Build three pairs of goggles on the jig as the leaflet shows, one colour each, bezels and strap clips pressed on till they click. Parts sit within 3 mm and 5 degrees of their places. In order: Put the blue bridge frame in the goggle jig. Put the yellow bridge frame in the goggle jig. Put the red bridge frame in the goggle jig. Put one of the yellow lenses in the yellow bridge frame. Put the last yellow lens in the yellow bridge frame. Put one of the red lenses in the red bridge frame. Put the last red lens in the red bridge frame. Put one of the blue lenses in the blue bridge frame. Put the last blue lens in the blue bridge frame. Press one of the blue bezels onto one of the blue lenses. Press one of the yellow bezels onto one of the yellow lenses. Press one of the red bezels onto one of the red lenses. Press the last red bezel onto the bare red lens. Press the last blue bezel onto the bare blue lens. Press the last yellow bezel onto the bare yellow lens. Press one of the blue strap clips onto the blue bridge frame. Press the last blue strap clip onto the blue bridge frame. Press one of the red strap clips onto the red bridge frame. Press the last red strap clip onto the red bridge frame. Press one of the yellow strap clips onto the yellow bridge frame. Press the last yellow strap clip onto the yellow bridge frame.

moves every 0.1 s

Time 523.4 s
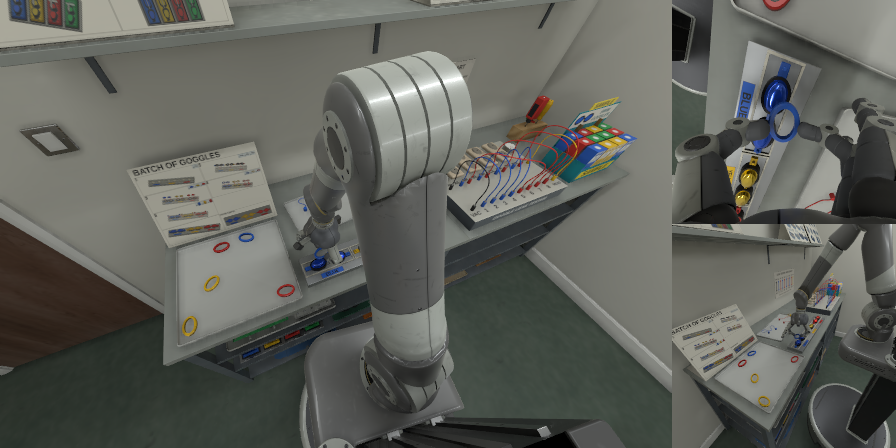C551 R494671360495600505439493579033t500470658i530597676m500527660r470595676e516524299

R531504501500518499500
R522506501500514499500
R514508501500510500500
R507505501
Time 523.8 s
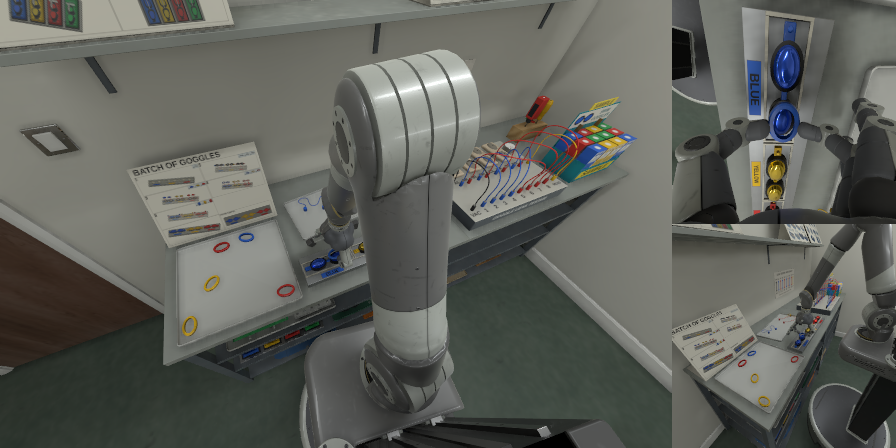C551 R504674360497600506458493591033t500470658i530597676m500527660r470595676e517524300

R502502500500501499500
hold
R499500500
hold
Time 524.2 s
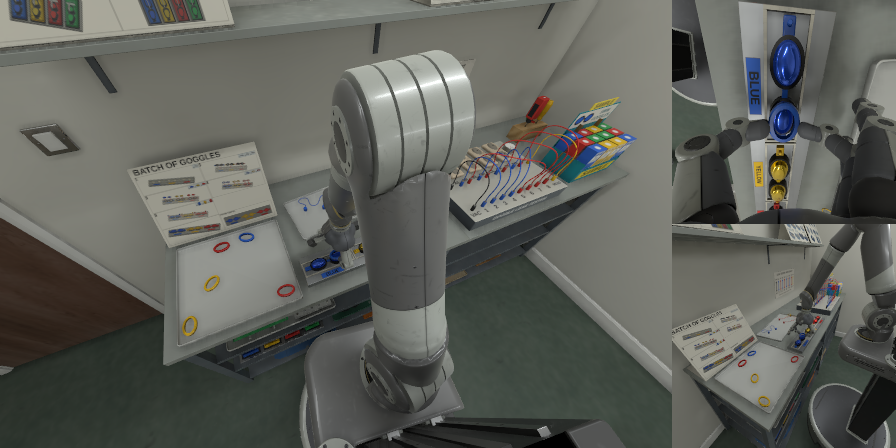C551 R505675360498600506459493591033t500470658i530597676m500527660r470595676e517525300

hold
R500501500t500508496i500500499m500487495r500502499
R499503500500501500500t500510495m500484493r500501499
R499504500i500499500
R500505500i500498501m500483493
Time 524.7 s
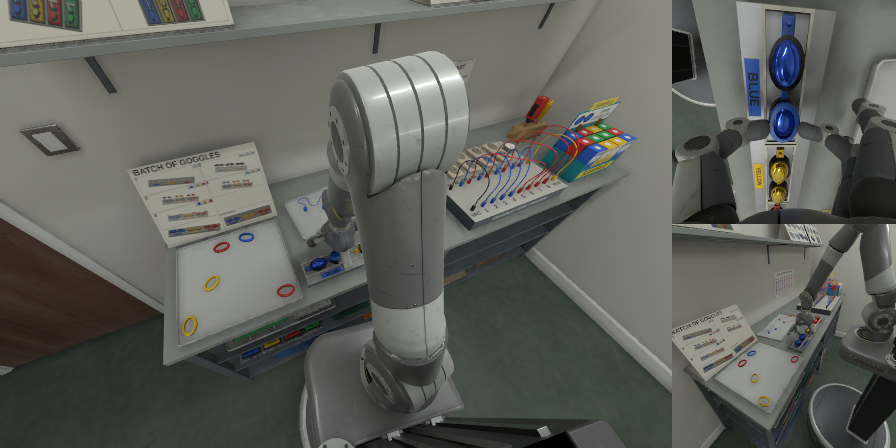C551 R505676360498600506460493591033t500471658i530597675m500527660r470595676e516525301

R501505500r500499500
R500505499
R500506499
R500507500
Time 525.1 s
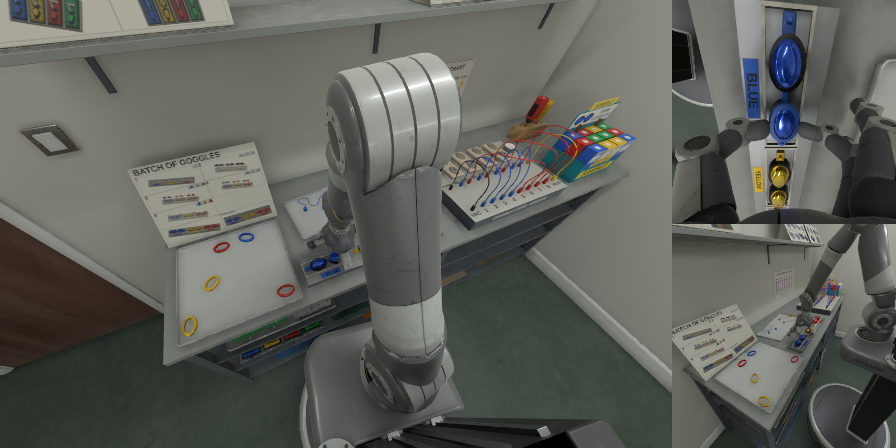C551 R505678361498600506460493591033t500471657i530595676m500528661r470594676e515526303

R500510500
R500512500
R500511499
R500509499499500500500
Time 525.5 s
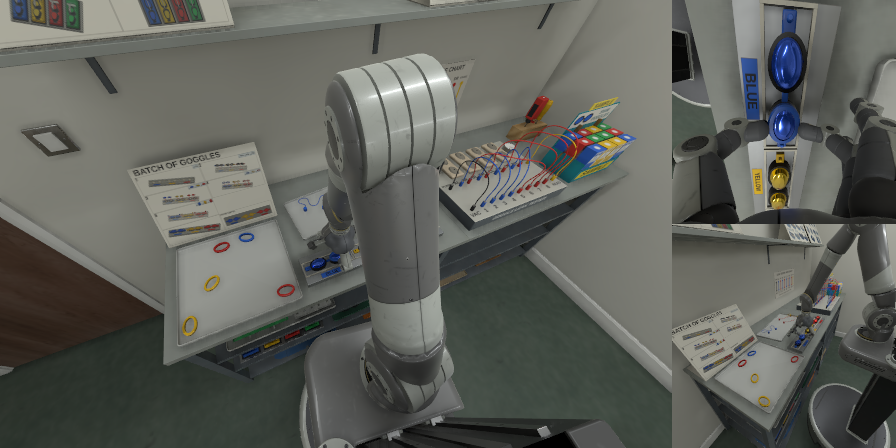C551 R505679361497600507460493591034t500470656i530595676m500528658r470594676e515526304

R500505499
R500500499
R500497499
R500495499
